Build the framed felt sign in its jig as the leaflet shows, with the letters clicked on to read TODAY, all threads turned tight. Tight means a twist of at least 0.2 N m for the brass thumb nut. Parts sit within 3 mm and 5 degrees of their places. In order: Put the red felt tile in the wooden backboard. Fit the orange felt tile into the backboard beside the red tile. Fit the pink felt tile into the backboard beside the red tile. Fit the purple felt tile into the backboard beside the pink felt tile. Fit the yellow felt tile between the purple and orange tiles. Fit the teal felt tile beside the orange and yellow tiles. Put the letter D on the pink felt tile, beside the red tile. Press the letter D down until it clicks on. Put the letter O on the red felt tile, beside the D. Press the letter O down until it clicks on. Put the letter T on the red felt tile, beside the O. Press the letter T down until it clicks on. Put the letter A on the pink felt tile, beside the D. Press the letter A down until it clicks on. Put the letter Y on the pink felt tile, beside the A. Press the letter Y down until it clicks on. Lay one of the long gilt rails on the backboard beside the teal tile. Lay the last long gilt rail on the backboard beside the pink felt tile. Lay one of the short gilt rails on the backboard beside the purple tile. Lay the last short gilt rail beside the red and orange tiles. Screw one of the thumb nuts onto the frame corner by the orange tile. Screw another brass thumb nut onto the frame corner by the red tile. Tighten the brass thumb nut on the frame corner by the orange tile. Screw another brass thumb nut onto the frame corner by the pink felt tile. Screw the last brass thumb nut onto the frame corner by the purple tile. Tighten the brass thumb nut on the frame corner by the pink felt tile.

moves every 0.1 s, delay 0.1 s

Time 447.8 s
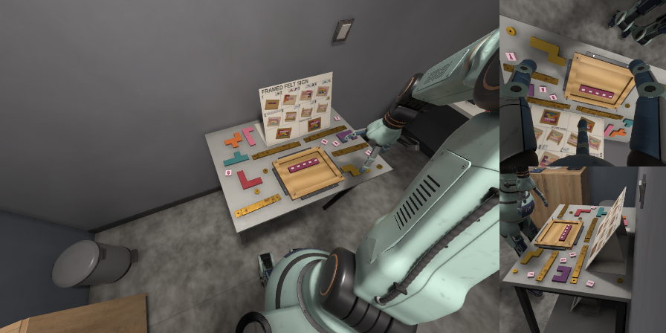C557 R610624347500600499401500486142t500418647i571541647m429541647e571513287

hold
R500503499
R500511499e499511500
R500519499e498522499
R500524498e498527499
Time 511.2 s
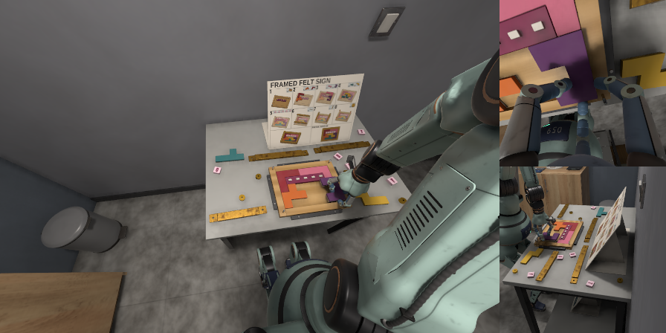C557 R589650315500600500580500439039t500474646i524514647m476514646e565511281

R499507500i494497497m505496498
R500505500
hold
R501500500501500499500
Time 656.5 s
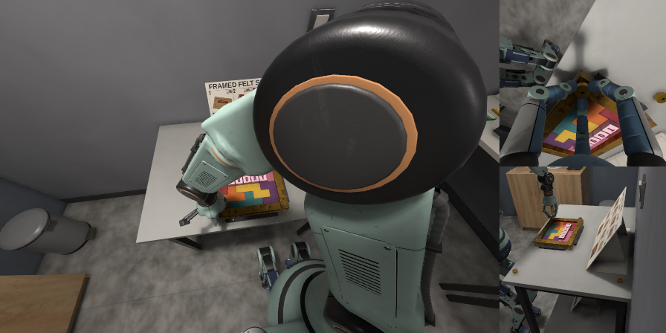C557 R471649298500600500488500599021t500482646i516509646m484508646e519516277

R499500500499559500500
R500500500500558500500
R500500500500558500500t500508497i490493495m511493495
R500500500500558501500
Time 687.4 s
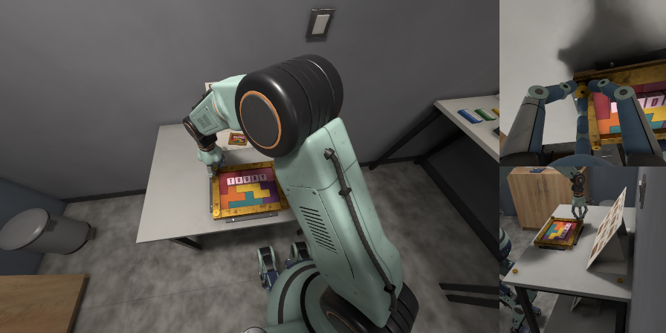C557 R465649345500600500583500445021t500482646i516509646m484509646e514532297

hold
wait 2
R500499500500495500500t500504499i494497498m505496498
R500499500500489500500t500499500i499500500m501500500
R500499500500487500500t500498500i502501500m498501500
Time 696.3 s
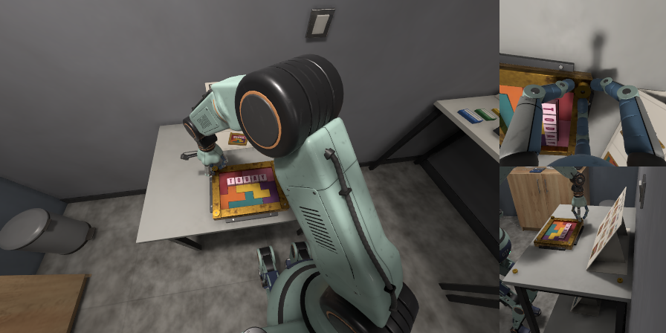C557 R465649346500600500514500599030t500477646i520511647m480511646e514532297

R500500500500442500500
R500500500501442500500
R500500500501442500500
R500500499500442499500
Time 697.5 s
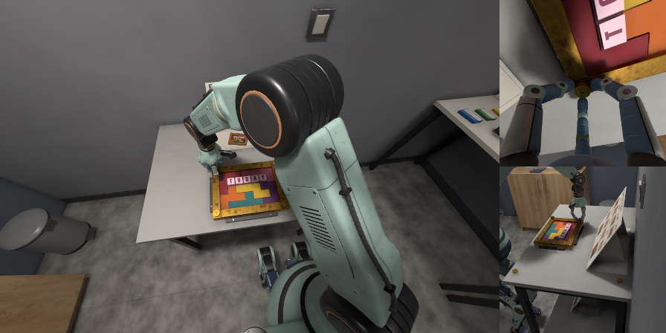C557 R465649345500600500443500418030t500477646i520511647m480511646e514532297

R500501500501446500500
R500500500500466499500
R500500500500488499500
hold
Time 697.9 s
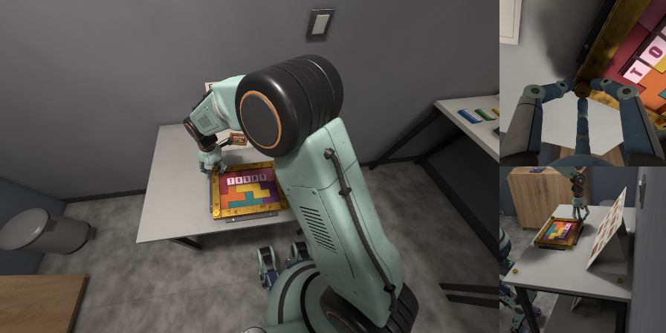C557 R465649345500600500513500401030t500477646i520511647m480511646e513533297

hold
R500500500500506501500t500505500i494497499m505497500
R500500500500511501500t500511500i491495499m510495500
R500500500500512500500i495497500m509495500
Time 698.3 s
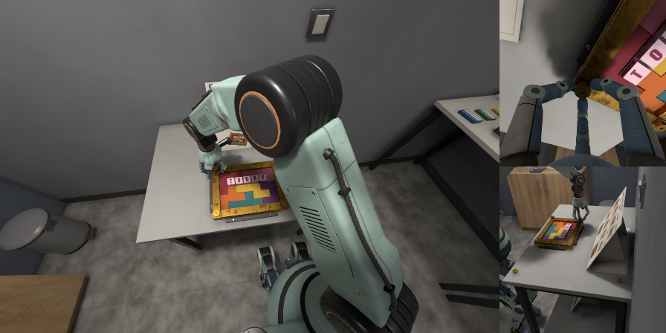C557 R465649345500600500510500401028t500478646i519511647m481511647e514533297

R500500500500514500500t500500499i498499499m501499499
R500501499500524500500t500509494i485492491m514491491
R500501500499534500500t500519488i473485481m525484481
R500500500499543500500t500527484i466482474m532481474
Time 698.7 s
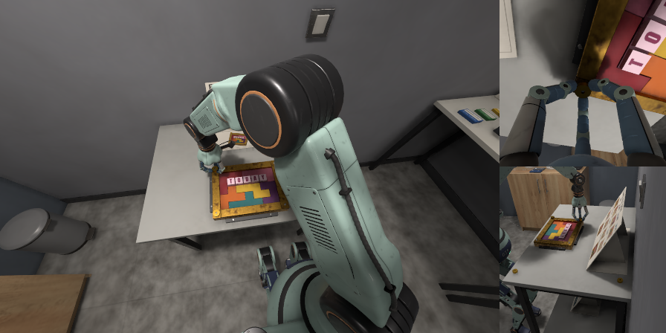C557 R465649345500600500484500401021t500481646i516509647m485509647e514532297

R500499500500548500500
R500499500500549500500m531481475
R500499500499550500500
R500499500499550500500
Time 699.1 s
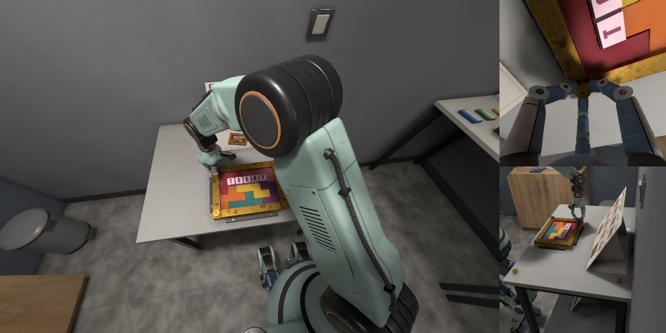C557 R465650345500600500419500441019t500482646i515508646m486509646e513533297

R500499500500551500500
R500499500500550500500
R500499500500549500500
R500499500499550501500
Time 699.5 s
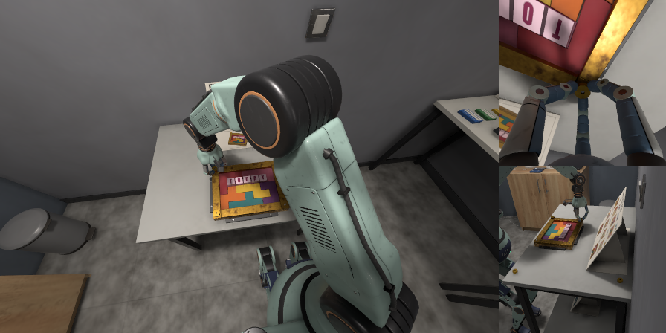C557 R465650346500600500401500513019t500483645i515508646m486509646e513533297

R500499499499551501500
R500499500500551500500
R500499500500549500500
R500499500500549500500
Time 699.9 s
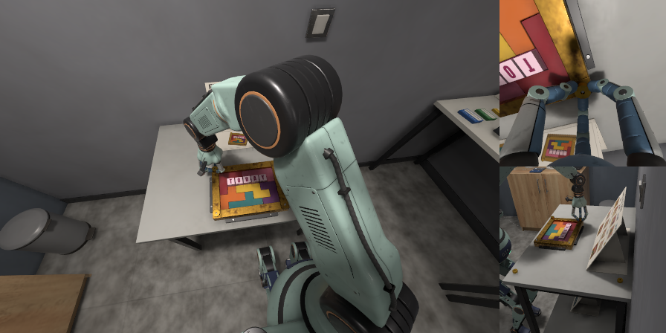C557 R465650345500600500438500578019t500483646i515508646m486509646e513533297

R500499500499550500500i467484475m530480475
R500499500499550501500
R500499500500548501500
R500498500500536500500
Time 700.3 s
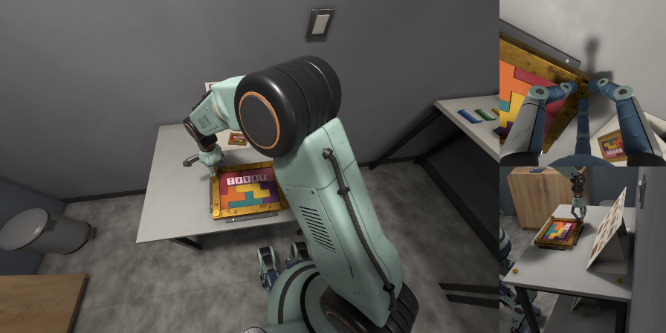C557 R465650345500600500499500600019t500483646i516508646m486509646e513533297

R499498500500524500500
R499499500500520500500i465487474m527477475
R500499500500517500500
R500498500500513500500i464488474m526476476
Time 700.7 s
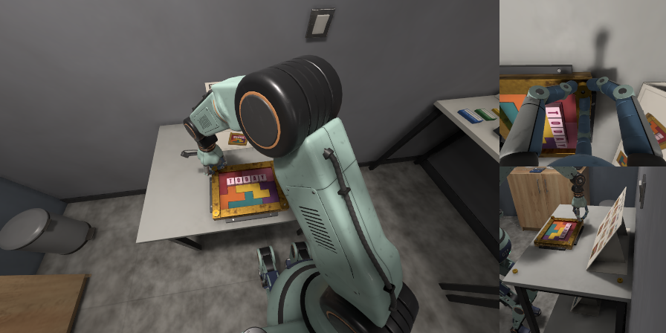C557 R465650345500600500542500591019t500483646i517506646m488511645e513533297

R500498500500509500500
R500499500500507500500i463489474m525475476
R500499500500506500500
R500498500500506500500
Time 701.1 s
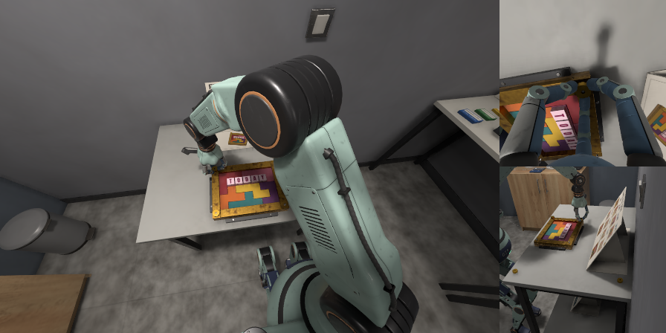C557 R465650345500600500555500583019t500482646i517506646m488511645e513533297

R500498500500507500500t501526484i462490474m525474476
R500499500500507500500
R500499500500507500500t501526484i462491474m524473476
R500498500500507500500
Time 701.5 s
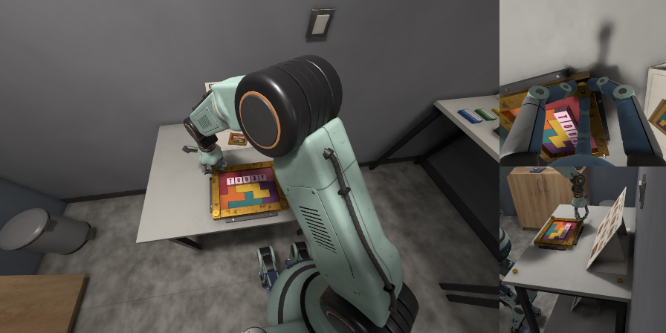C557 R465650345500600500561500579019t500483645i517506646m488511645e513533297

R500498500500507500500
R500500500500499500500
Rt501526484i461492473m524472476
Rt501526484m524472476
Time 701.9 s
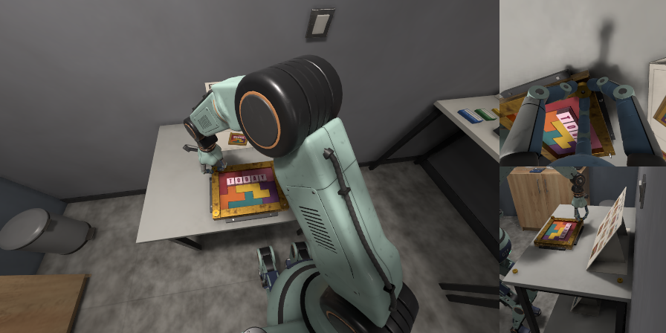C557 R465650345500600500565500576019t500483645i517506646m488510645e513533297

Rt501526485i462491474
Rt501526485m524472476
Rt501520489i469490480m522480482
Rt500507497i489497496m507492496
Rt500499500i501501500m499500500
Rt500497500i502502500m497501500
R500500500t500495500i503503500m495502500
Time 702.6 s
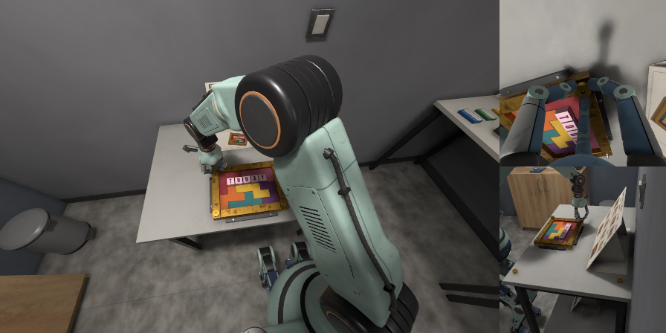C557 R465650345500600500564500577021t500481646i518507647m487511646e513533297

Rt500494500i503505500m493502500
Ri503505500m493501500
Rt500498501i501503500m496500501
R500499500
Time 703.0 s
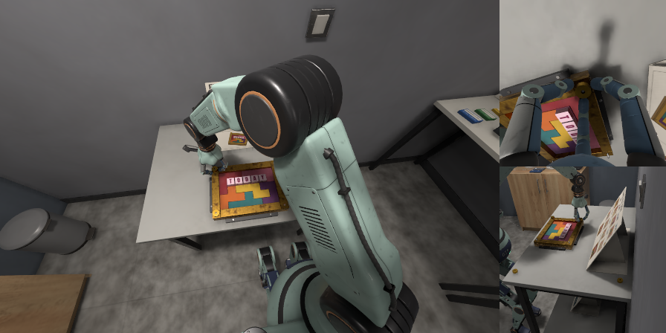C557 R465650345500600500564500577033t500475646i522511646m480513646e513533297

R500492500500499500500
R500485498500497500500
R501482494500488500500
R502482489500478500500
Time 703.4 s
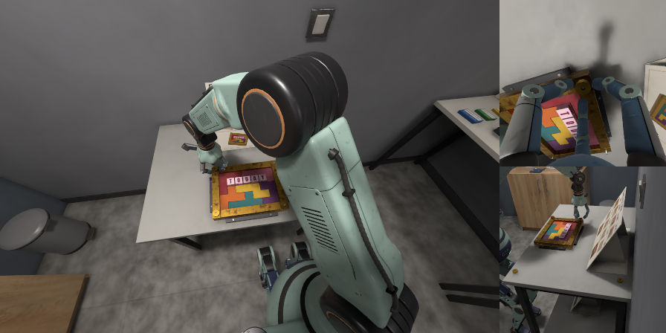C557 R465646345500600500563500578035t500474647i522512646m478513647e514531296

R502485481500465500500
R503488474500455500500
R504491470500451500500
R504495469500450500500
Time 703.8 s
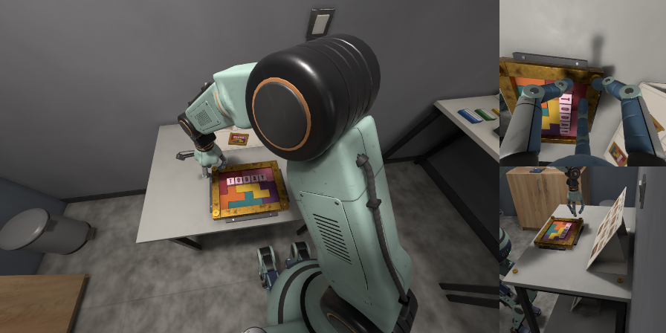C557 R466640337500600500518500598035t500475647i522512646m478513647e518524290

R504497468500449499500
R504499469500450499500
R504500468500450500500
R504500468500450500500
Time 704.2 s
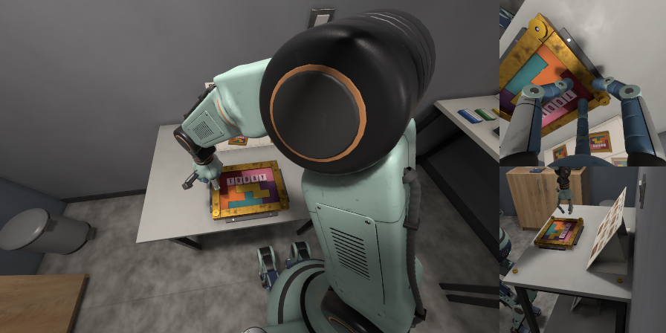C557 R468638323500600500444500583035t500475647i522512646m478513647e521519283

R504501468500449500500
R504502469500450500500
R504503470500449499500
R504504473500450499500
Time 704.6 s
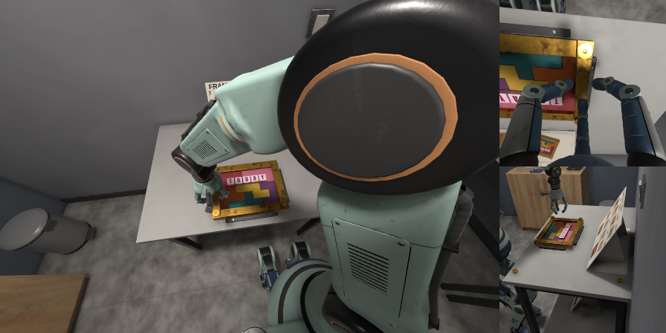C557 R470639308500600501401500512035t500475647i522512646m478513647e523514276

R503506478500455500500
R502508482499463500500
R502510489499476500500
R501510495500489500500
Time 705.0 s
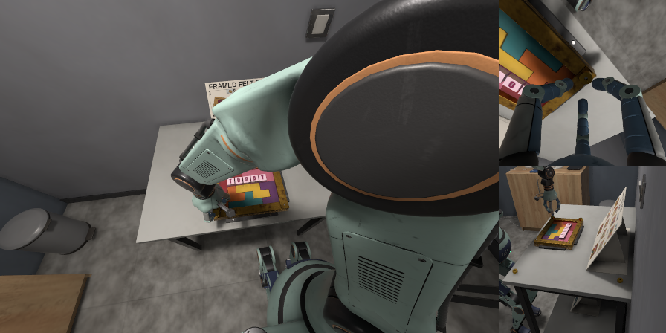C557 R471642299500600500413500451035t500475647i522512646m478513647e523513274

R500507498500496500500
hold
R500500500500500500500
hold
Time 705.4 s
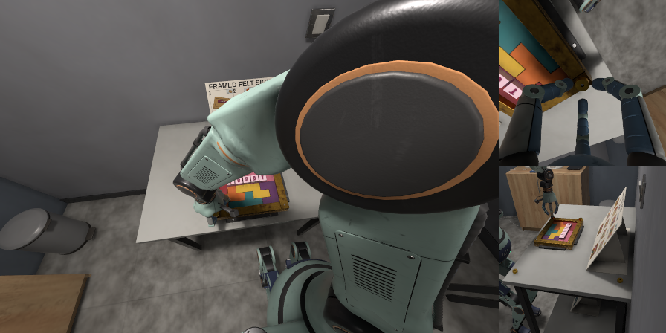C557 R471644298500600500416500446035t500475647i522512646m478513647e522514275

R500501500
R500504500
R500508501
R500510501
R500510500
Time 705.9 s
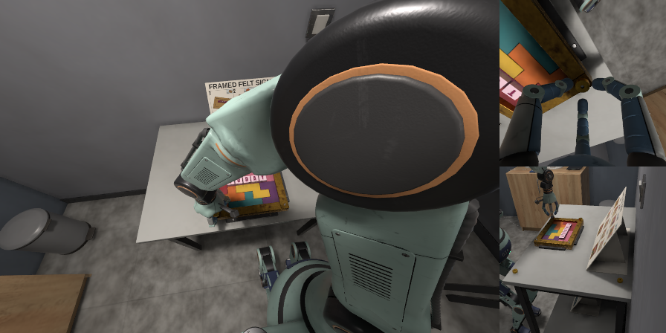C557 R471646298500600500416500446035t500475647i522512646m478513647e521515276

R500507500
R500505500
hold
hold
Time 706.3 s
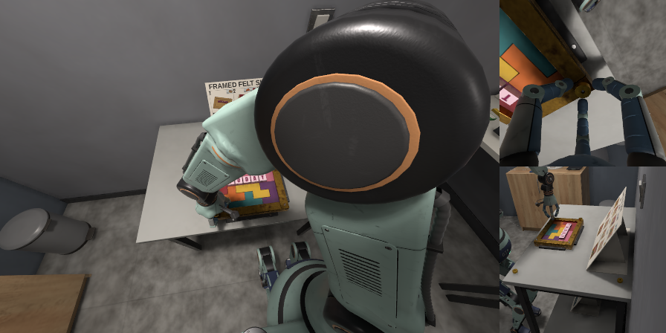C557 R471649298500600500416500446035t500475647i522512646m478513647e519516277

hold
R500500500500504500500t500513500i490494500m511494500
R500500500500509500500
R500500500500512500500t500506500i492496500m508496500
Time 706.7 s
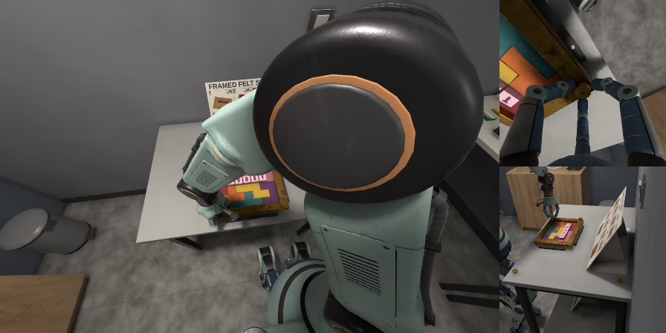C557 R471649298500600500413500451022t500482648i517509647m484510648e519516277

R500500500500514500500t500508495i490495494m510493493
R500501500500523500500t500518489i478488485m521485484
R500501500500535500500t500523486i471485479m527482478
R500499500500545500500t500525484i469484476m529481476
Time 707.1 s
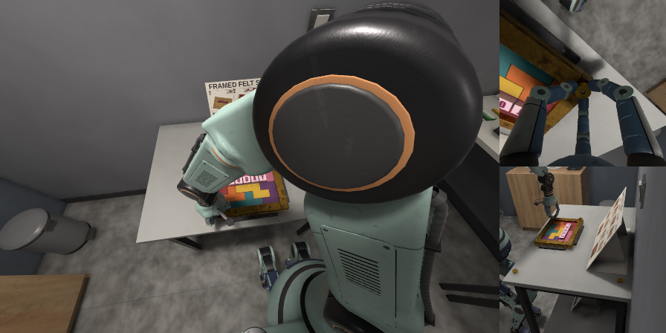C557 R471649298500600500403500477019t500483646i516508646m486510646e519516277

R500499499499552500500t500526484i468484475m530480475
R500499500499554500500t500526484i467484475m530479475
R500499500500554500500
R500499500500554500500
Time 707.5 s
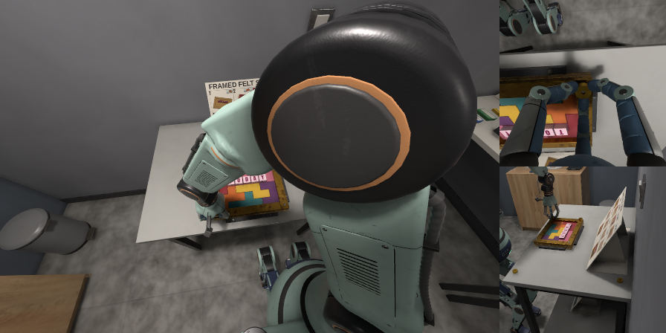C557 R471650298500600500421500561019t500483646i516508646m486510646e518516277

R500499500500554500500
R500499500500554500500
R500499500500552501500
R500499500500539501500i467485475m529478475
